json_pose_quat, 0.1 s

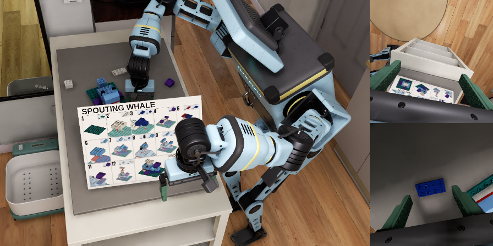R 498 -226 66, 0 -1 -100, 94 -34 0, 75. L 583 396 380, 0 0 -100, 100 -10 0, 110. Base. Camera 872 918 1296, -30 -60 -74, -92 39 6
{"right": {"position": [0.498, -0.226, 0.066], "rotation": [0.002, 0.819, 0.573, -0.003], "gripper": 0.075}, "left": {"position": [0.583, 0.396, 0.380], "rotation": [0.000, 0.741, 0.672, 0.000], "gripper": 0.110}, "base": [0.000, 0.000, 0.000]}

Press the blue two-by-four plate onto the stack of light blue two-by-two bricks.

{"right": {"position": [0.496, -0.227, 0.053], "rotation": [0.001, 0.819, 0.574, -0.003]}}
